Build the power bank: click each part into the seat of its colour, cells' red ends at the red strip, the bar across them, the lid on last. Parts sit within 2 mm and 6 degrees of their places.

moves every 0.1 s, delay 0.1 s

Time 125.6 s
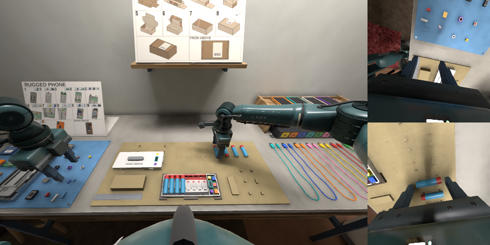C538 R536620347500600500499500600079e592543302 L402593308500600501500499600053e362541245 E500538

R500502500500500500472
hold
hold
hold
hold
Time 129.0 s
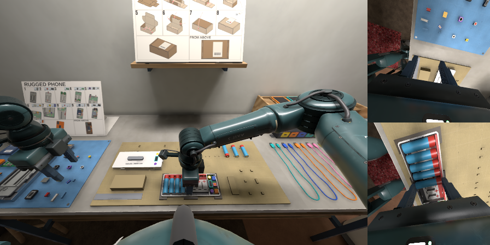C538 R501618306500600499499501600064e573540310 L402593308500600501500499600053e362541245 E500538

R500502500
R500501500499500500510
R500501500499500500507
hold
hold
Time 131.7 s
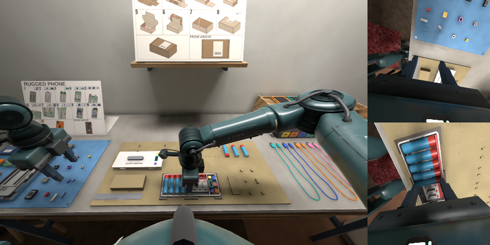C538 R501616306500600498499502600053e574539310 L402592308500600501500499600053e362541245 E500538

R509492508500517500526
R519494516500534500500
R526491523500550500500
R529491526500557500500
R530493525500558500500
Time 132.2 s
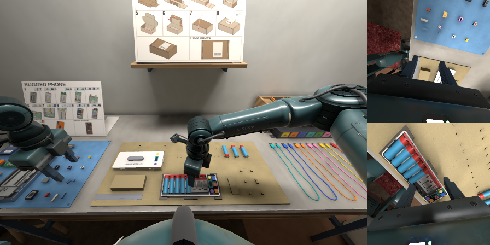C538 R508611313500600499545501589077e581536307 L402593308500600501500499600053e362541245 E500538

R530494525500558499500
R529496526500558499500e519495490
R529498526500559500500e517495490
R529501526500558500500
R529503525500558499500
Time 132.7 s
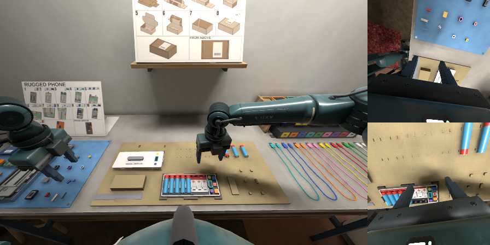C538 R524608326500600499600500503079e593534301 L402593308500600501500499600053e362541245 E500538

R530505525500558499500
R530507526501558499500
R529508526501557500500e508503495
R526509523500552500500e506501496
R523508520500545500500
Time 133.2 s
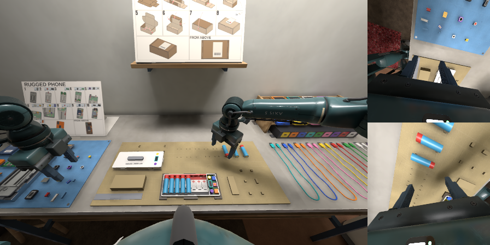C538 R539611340500600500551500414079e598536298 L402593308500600501500499600053e362541245 E500538

R516506514500532499500
R509504508500520499500
R504502504501509500500
hold
R500499500500500500500
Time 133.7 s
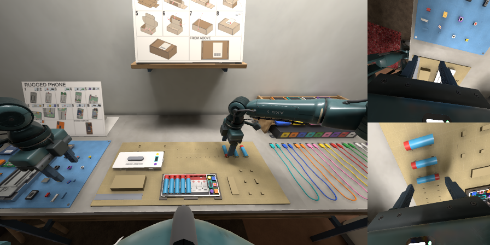C538 R547614347500600499501499400079e599538297 L402593308500600501500499600053e362541245 E500538

hold
hold
R500500500
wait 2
R500506500
R500512500
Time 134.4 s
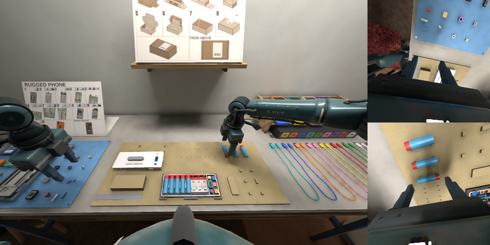C538 R547614347500600500501500400079e599538297 L402593308500600501500499600053e362541245 E500538

R500514500500499500500
R500512501
R500509500
R500505500
R500503500
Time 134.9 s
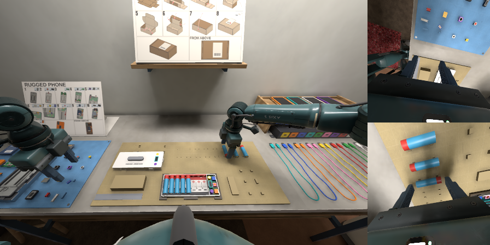C538 R547620347500600500502500400079e599541298 L402593308500600501500499600053e362541245 E500538

R500502500500500500472
hold
hold
hold
hold
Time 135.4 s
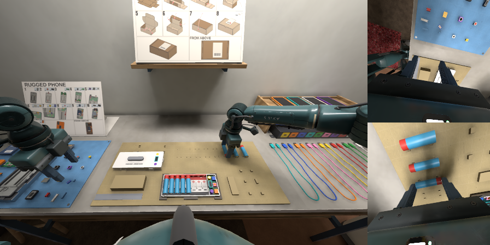C538 R547621347500600500502500400065e599541298 L402593308500600501500499600053e362541245 E500538

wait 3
R500494500
R500488499500499500500
R496484496500492500500
R492484492500482500500
R484486485500466500500
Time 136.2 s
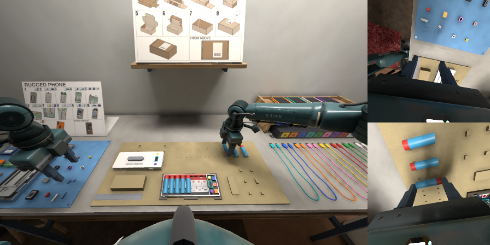C538 R546617346500600500506500400064e599539297 L402593308500600501500499600053e362541245 E500538

R478489478500451500500e499492500
R474491474500443500500e496493502
R474492474500442500500e495496503
R474494474499442500500e494497504
R474496475499442500500e491497506
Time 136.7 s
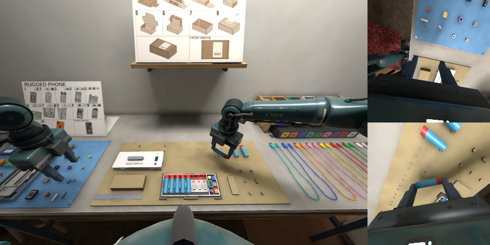C538 R534610334500600500586500448064e597535299 L402593308500600501500499600053e362541245 E500538

R474498475500442500500e489499507
R474500474500442500500e489499507
R474503474499442500500e485501509
R474504474499442500500e482502510
R474506475500442501500e483503509
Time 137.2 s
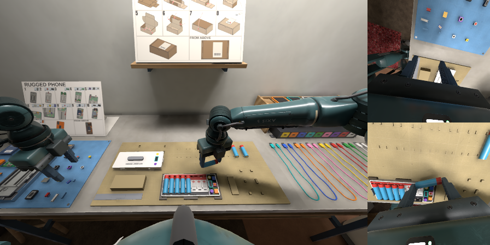C538 R521610321500600499591500541064e592535302 L402593308500600501500499600053e362541245 E500538

R474508475500443501500e479504510
R477508477500448500500
R480507480500455500500
R486506486500468500500
R491503492500480500500
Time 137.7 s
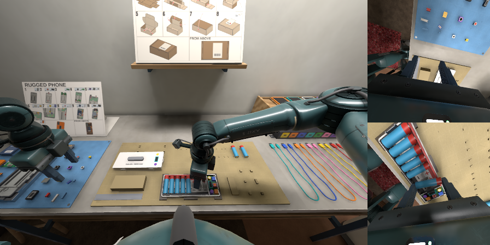C538 R508615308500600499511501599064e580538308 L402594308500600501500499600053e362541245 E500538

R496501496499491500500
hold
hold
hold
hold
R500503500
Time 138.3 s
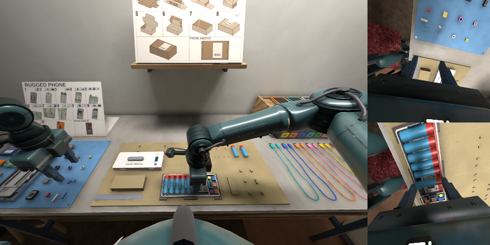C538 R507615306500600499499501600064e579538308 L402594308500600501500499600053e362541245 E500538

R499506500
R499510500
R500512500
R500509500
R500505500
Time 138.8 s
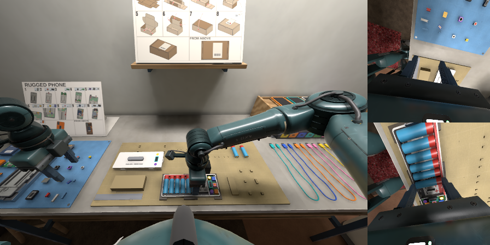C538 R506619306500600499499501600064e578540308 L402594308500600501500499600053e362541245 E500538

hold
R500501500500500500510
R500501500500500500507
hold
hold
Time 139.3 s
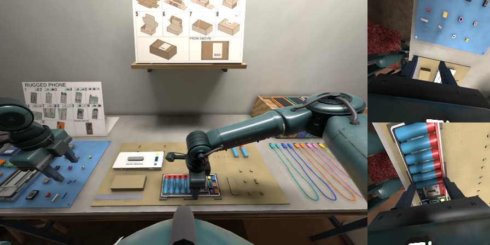C538 R506620306500600499499501600071e578541309 L402594308500600501500499600053e362541245 E500538

hold
R500497501
R500493501
R500493500
R500497499500500500482
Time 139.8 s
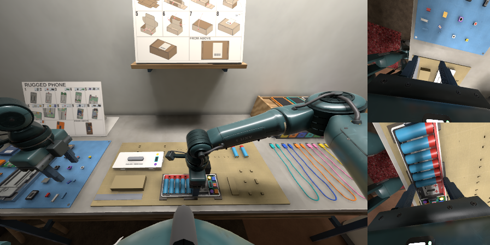C538 R506618306500600499499501600071e578540308 L402594308500600501500499600053e362541245 E500538

hold
R500500500
hold
hold
R499504500
R499507500
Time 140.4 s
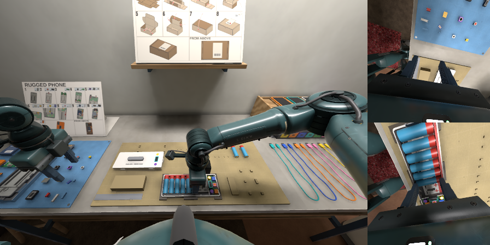C538 R506618306500600499499501600053e578540308 L402594308500600501500499600053e362541245 E500538

R500510500
R500512500
R500515500
R500517500
R500518500
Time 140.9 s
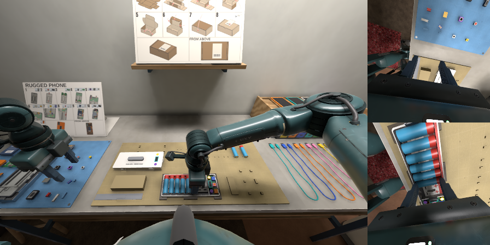C538 R506619307500600499499501600053e578541309 L402594309500600501500499600053e362541246 E500538

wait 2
R500507500
R501496501
R507482505e509486496
R514470511500500501526e517480492
R528470521 L500499500
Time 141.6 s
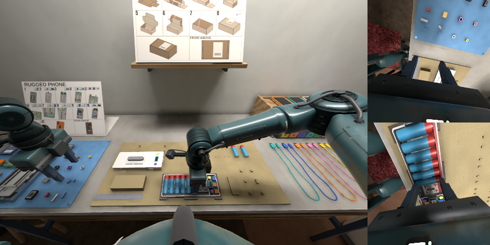C538 R507616307500600499499501600053e580538308 L402593308500600501500499600053e362541245 E500538

R540476531
R546485535
R547492536
R546499536501500499500
R546504536
